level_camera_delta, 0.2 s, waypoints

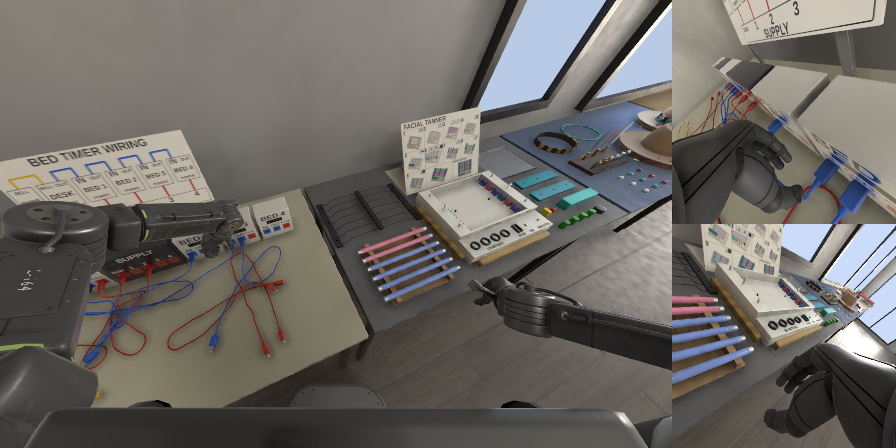R 379 572 228, -10 99 10, 71 0 71, 27, tips 13 19 104, 17 59 105, 3 59 105, -11 59 102, -23 62 91. L -375 621 415, 6 99 15, 99 -8 13, 27, tips 13 -19 104, 17 -59 105, 3 -59 105, -10 -60 102, -23 -61 92. Base. Head 0 50. Camera 704, 0 77 64, 100 0 0

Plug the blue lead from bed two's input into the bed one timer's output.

R500500500500500500501t500500500i500501500m500500500r500500500l500499500 L478496485498550483501t500501500i500500500m500500500r500500500l500500501 B500500500
